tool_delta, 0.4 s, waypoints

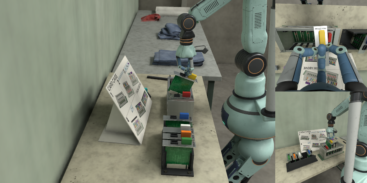R 238 582 1450, 5 100 -5, -56 -1 -83, 5, tips 0 -4 136, 7 1 138, 19 -9 119. Base. Camera 1668, 0 42 91, 100 -1 0

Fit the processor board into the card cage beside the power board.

R499500507500499500528t500525482i463482461m498499509 B500500500
